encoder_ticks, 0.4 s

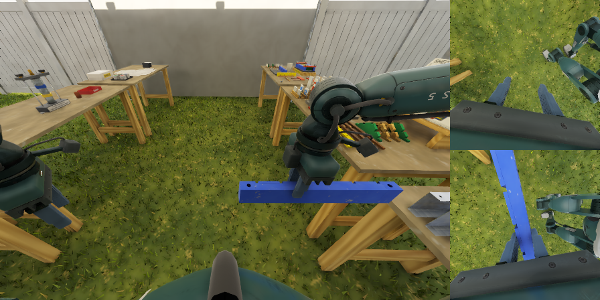R joints 134 44 -123 126 -64 74 -21, 346 -169 242, -1 0 -100, -100 0 1, 26. L joints 116 93 -103 131 -82 101 -8, 297 369 216, 0 0 -100, -73 -68 0, 57. Torso joints 456. Base. Head 0 38. Camera 115 0 534, 79 0 -62, 0 -100 0
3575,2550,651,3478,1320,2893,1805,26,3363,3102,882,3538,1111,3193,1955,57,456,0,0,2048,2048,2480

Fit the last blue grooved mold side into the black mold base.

3576,2545,651,3475,1322,2898,1806,1,3362,3101,881,3536,1111,3192,1954,57,457,133,-2,2048,2048,2480
